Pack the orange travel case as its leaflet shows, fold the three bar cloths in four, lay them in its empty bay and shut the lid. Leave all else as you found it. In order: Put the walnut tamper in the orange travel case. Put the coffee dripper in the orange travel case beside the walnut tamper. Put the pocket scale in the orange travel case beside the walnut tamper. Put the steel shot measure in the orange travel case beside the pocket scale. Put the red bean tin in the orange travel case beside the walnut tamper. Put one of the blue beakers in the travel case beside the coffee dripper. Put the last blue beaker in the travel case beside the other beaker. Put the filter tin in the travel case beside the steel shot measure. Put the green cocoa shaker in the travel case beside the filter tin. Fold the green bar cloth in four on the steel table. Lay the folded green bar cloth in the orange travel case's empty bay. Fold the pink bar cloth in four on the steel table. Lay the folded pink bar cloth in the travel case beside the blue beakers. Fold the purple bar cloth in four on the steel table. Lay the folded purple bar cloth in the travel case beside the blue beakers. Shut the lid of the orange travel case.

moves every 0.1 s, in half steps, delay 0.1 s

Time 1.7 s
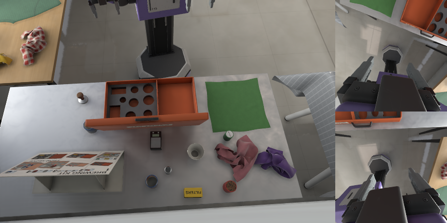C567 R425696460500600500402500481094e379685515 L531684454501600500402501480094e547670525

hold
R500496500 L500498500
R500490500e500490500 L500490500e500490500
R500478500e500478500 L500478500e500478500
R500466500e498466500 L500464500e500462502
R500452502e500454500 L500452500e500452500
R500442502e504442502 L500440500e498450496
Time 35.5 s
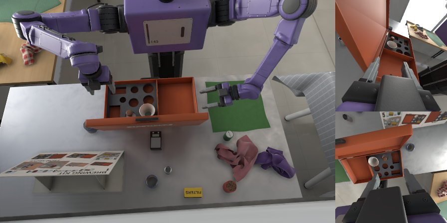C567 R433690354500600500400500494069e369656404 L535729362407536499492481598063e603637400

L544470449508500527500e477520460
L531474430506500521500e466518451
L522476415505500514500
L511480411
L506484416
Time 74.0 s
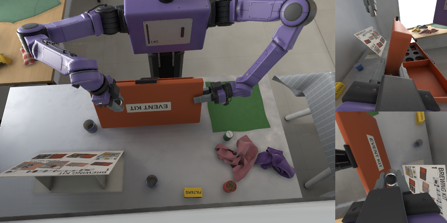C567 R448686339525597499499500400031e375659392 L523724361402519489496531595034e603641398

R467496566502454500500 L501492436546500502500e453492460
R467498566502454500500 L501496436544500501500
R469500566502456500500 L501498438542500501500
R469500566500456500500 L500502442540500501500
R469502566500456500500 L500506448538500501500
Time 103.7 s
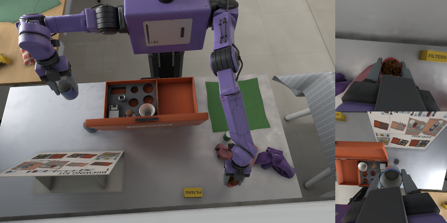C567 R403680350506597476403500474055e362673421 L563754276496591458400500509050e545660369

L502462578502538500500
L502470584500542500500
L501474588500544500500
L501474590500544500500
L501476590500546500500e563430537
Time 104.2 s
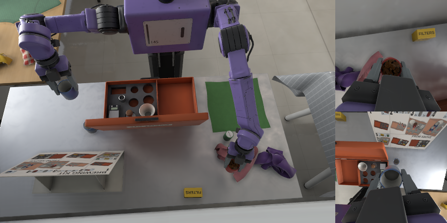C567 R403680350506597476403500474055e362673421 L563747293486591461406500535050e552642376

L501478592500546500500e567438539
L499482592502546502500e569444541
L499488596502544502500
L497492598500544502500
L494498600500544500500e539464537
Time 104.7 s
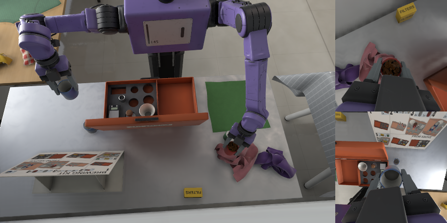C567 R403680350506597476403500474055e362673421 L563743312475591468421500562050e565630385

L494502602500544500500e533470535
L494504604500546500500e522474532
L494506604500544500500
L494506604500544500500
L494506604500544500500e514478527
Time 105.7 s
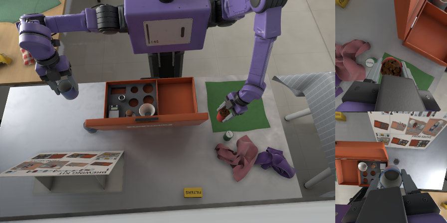C567 R403680350506597476403500474055e362673421 L557745352461591487470500595050e571620397

L429508567500522500504
L429508557500518500500
L434506547500514500500
L447504536500512500500
L462504527
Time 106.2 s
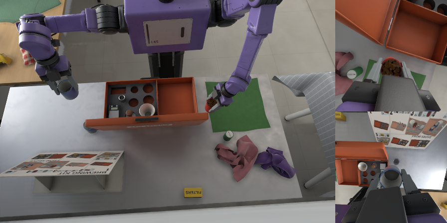C567 R403680350506597476403500474055e362673421 L543747364460591493484500599050e569619398

L479502516500506502500
hold
hold
hold
hold
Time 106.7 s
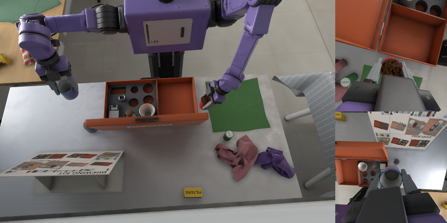C567 R403680350506597476403500474055e362673421 L539748367459591494487500599050e569619398

hold
Le512502501
Le526504502
Le540508503
Le542508505
Le534508505
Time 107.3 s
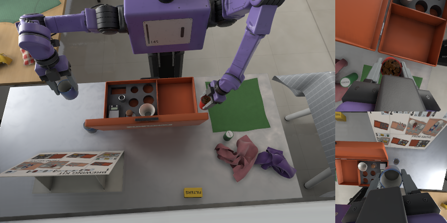C567 R403680350506597476403500474055e362673421 L539748367459591494487500599050e574620398

hold
hold
hold
hold
hold
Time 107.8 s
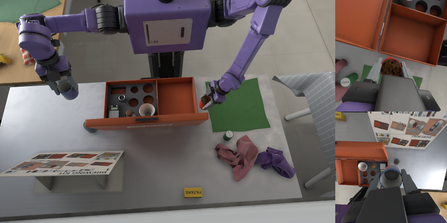C567 R403680350506597476403500474055e362673421 L539748367459591494487500599050e577620399

L492498499500494500500
L482498499500490500500
L468498498500482500500
L456500497500476500500
L444500496500468500500
L434498495500462500500
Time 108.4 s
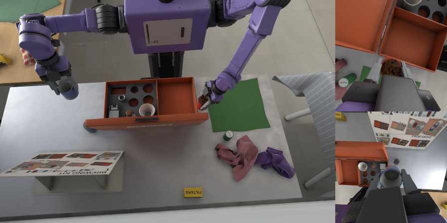C567 R403680350506597476403500474055e362673421 L533748366460591490477500597050e576621398

L428498493500458500500
L424498494500456500500
L422498498500460502500
L418496502500466502500
L413496507500474502500
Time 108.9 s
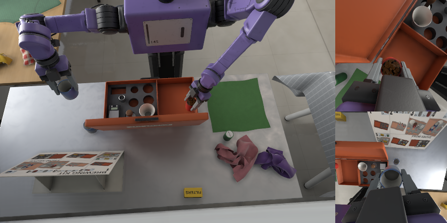C567 R403680350506597476403500474055e362673421 L518748365465591479450501587050e578627392

L409496511500482502500e459528459
L402498517500490502500e439520463
L398498520e424512468
L396498526500504502500e416510476
L396498528500510500500e411506483
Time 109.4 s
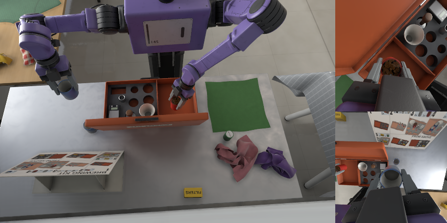C567 R403680350506597476403500474055e362673421 L499748367467591475441500581050e566631384

L395498530500518500500e410504491
L393500530500524500500e410504499
L393500532500532502500e409502505
L393500532500536502500e411504511
L395498532500540502500e419508510
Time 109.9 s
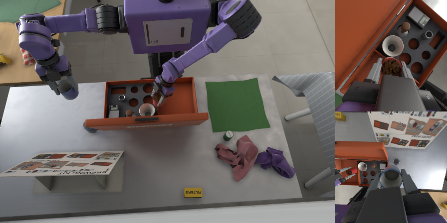C567 R403680350506597476403500474055e362673421 L477748372464591481454501589050e547632383

L397500530500540502500e436524499
L402504529500538502500e451540484
L408510525500532502500e462554473
L420518522500526500500e471566466
L432526519500520500500e477572464
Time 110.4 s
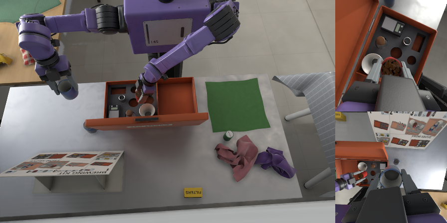C567 R403680350506597476403500474055e362673421 L457749378460591491478500598050e536640380

L449536514500514500500e482574467
L465542509e486570471
L479542506500504502500e492560477
L488538503e493548483
L494530502e501538486
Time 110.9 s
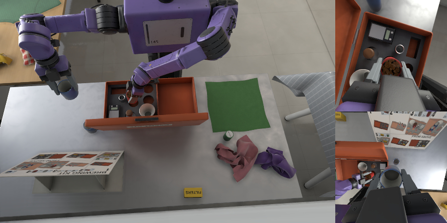C567 R403680350506597476403500474055e362673421 L447757380459591494487500599050e533653374

L498520500e503532488
L500512500e505520492
Le502510496
hold
hold
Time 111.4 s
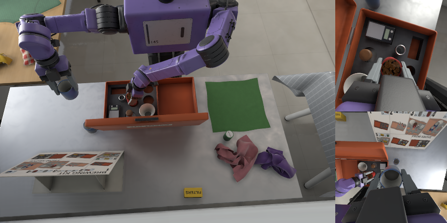C567 R403680350506597476403500474055e362673421 L447761380459591494487500599050e534658373

hold
L506500500e506506496
L510502501e513510493
L510504501e517518489
L508506501e515522489
L504508498e509518493
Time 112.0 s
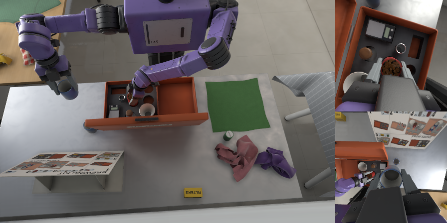C567 R403680350506597476403500474055e362673421 L448761380459591494487500599050e536660372

L502510500e504518494
L500510500e502514496
L500508500e504520494
L500508500e509524493
L500508500e509524493
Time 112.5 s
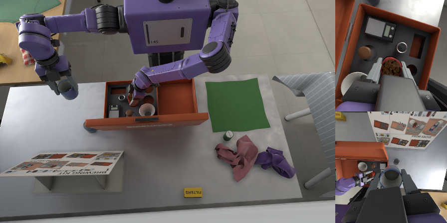C567 R403680350506597476403500474055e362673421 L448763380459591494487500599050e537664370

L502510500e506520494
L502508500e504516496
L502510500
L500508500
L500508500
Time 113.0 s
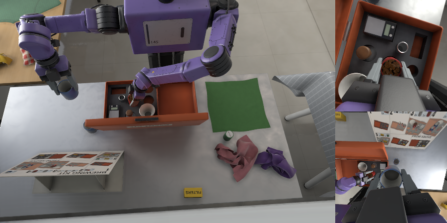C567 R403680350506597476403500474055e362674421 L448765380459591495487500599050e538667370

L500508500
L502510500
L502510500
L502510500
L502508502
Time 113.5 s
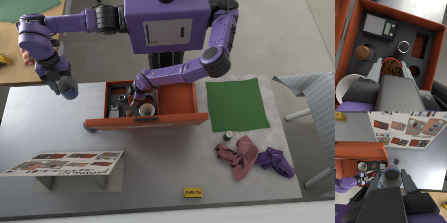C567 R403680350506597476403500474055e362674421 L448767380459591495487500599050e538668369

L502508500
L502508500
L502506500
L502504500
L502500500
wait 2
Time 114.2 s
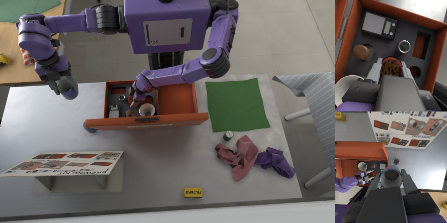C567 R403680350506597476403500474055e362674421 L448769380459591495487500599050e537669369

hold
hold
hold
L502500500500500498510
L502500500500500498509
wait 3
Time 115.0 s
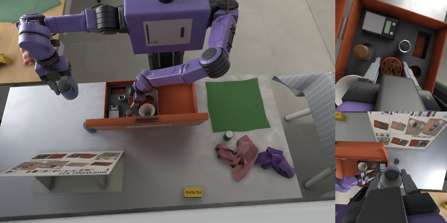C567 R403680350506597476403500474055e362674421 L448769380460591495487500599059e537669370

hold
L502492502
L506484502
L512474503
L518464501
L526454498
L537444495
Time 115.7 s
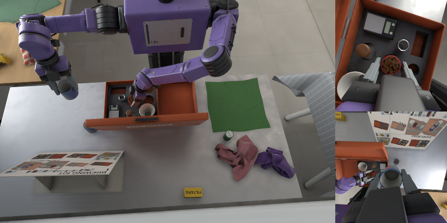C567 R403680350506597476403500474055e362674421 L450764380460591494487500599059e540664370

L553440490e562452499
L565438483e578452500
L580440476500500500500e594456503
L591444469e606458508
L603452466e615464515
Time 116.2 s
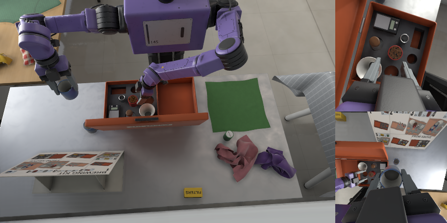C567 R403680350506597476403500474055e362674421 L462752378459591494487500599059e556654370

L609462464e619470521
L615474465e624482528
L619482467e626492534
L623490467e627500542
L625496471e625508550
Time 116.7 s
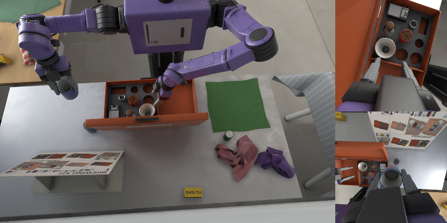C567 R403680350506597476403500474055e362674421 L485745371459591495487500599059e581651376

L626502474498500498500e624516558
L626502478e621522567
L628504482
L627504486
L629504488
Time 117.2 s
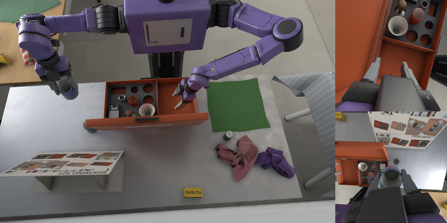C567 R403680350506597476403500474055e362674421 L510745367459591494487501599059e606655391

L629502490e600544610
L629500488500498498500e591550617
L627500486e575556616
L626496476500496498500
L623494467502494498500
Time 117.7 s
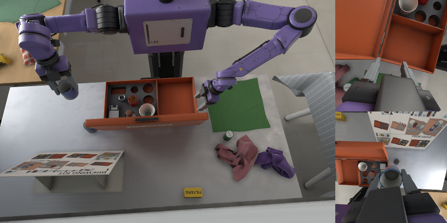C567 R403680350506597476403500474055e362674421 L536744365459591494486501599059e624665415

L619488459502492498500
L616486451502490498500
L613486440500488498500
L607486432500488498500
L602490424500490498500
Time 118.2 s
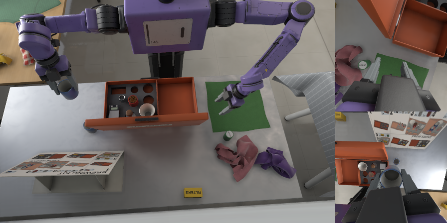C567 R403680350506597476403500474055e362674421 L559741356459591491480500598059e628672428

L597492417500490498500
L589496411500492498500
L581496406500492500500
L571498411500494500500
L560498422e482486448
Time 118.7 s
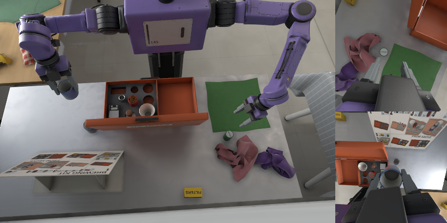C567 R403680350506597476403500474055e362674421 L578740338460591490474500597059e626667420

L547500439
L536500455498496500500
L522500474
hold
hold
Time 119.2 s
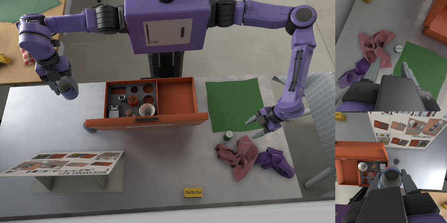C567 R403680350506597476403500474055e362674421 L586740328460591488472500596059e623666413

hold
L500500500 B501500499
B505500490
B513500473
R498500498 L496500496 B521499454
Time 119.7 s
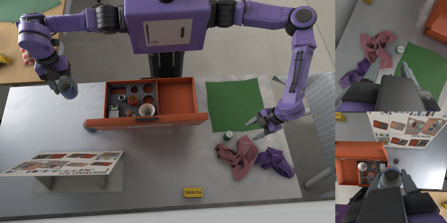C567 R401680351505597476403500477055e361673423 L583740323460591489475501597059e622666407

L495502492502502498500 B528498441
R492504493 L493502491 B531498436
B530498440
L500500502500500500500 B525499449
B517499464
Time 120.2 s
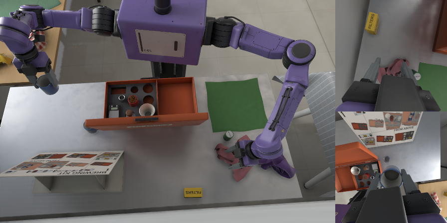C567 R380681357501597476400500498055e357674437 L552740292459591499496500600059e609665366

B508500483
L506496506
R506496502
L504498502
hold
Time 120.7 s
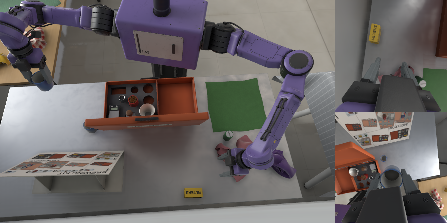C567 R378680359500597475400500501055e357674439 L549740289459591499499500600059e607665361

hold
hold
hold
hold
L490504493
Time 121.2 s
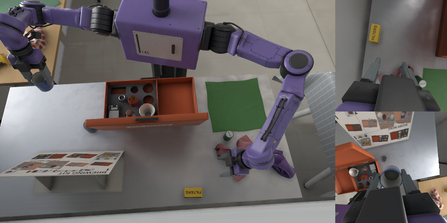C567 R378680359500597475400500501055e357673439 L549740289459591499499500600059e607666361

L479510482
L462520469
L449526458498500500500
L441530453
L440530451
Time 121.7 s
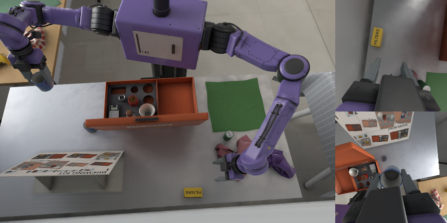C567 R378680359500597475400500501055e357673439 L541744283459591499499500600059e600665354

L440530449496498500500
L440530451
L447526458
L458520467
L476512478
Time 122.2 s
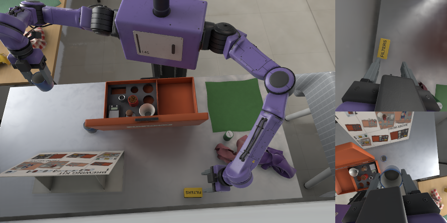C567 R378680359500597475400500501055e357673439 L530749273459591498499502600059e588667344

hold
L498502498
hold
hold
hold
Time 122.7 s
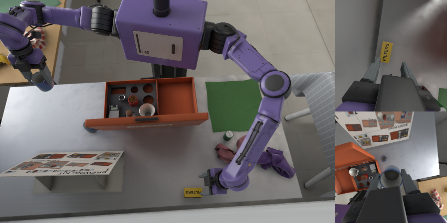C567 R378680359500597475400500501055e357673439 L529750272459591497498502600059e586667343

L498502498
L498506496
L496508496
L496510494
L494512494
L495512492
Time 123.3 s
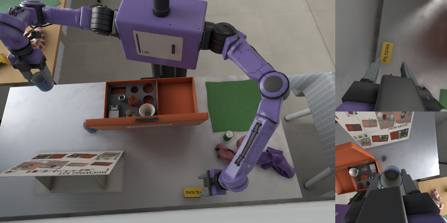C567 R378680359500597475400500501055e357673439 L528752271459591497498502600059e585668342

L495512492
L495512492
L497512492
L494512494
L494512494
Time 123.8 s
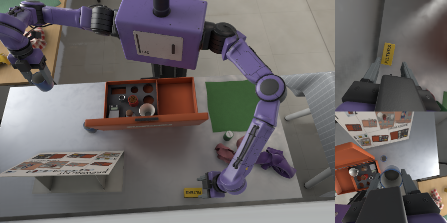C567 R378680359500597475400500501055e357673439 L527754269459591498498502600059e582670340

L494512494
L495512492
L496512494
L497512492
L496512494
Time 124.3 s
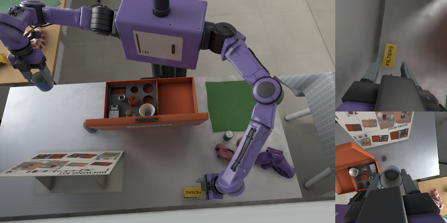C567 R378680359500597475400500501055e357673439 L526757268459591497498502600059e580672339

L494512494
L494512496
L494514498
L494514500
L494514500
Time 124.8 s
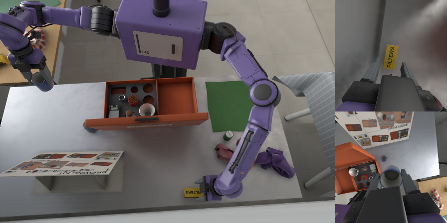C567 R378680359500597475400500501055e357673439 L525760267459591497498502600059e578674338

L494512500
L494514500
L494514500
L494514500
L494512500
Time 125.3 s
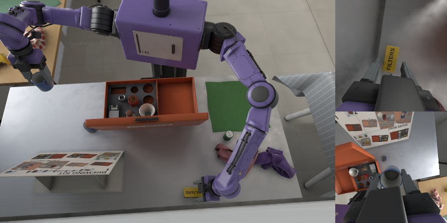C567 R378680359500597475400500501055e357673439 L524762267459591497498502600059e577675337

L494512500
L494514500
L494514500
L494514502
L494514502
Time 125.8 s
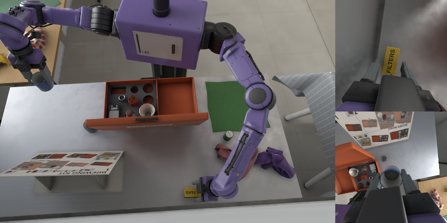C567 R378680359500597475400500501055e357673439 L522765266459591497498502600059e575677336

L494514502
L494514500
L494512500
L494514500
L494514500
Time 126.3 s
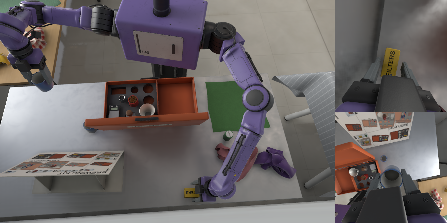C567 R378680359500597475400500501055e357673439 L521768266459591497498502600059e574679336

L494514500
L494512500
L496510500
hold
hold
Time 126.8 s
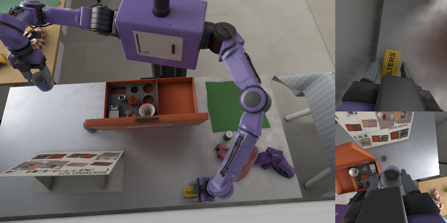C567 R378680359500597475400500501055e357673439 L520771266459591497498502600059e572680335

hold
L500500500500500500497
hold
L500500500500500500497
hold
L500500502500500500497
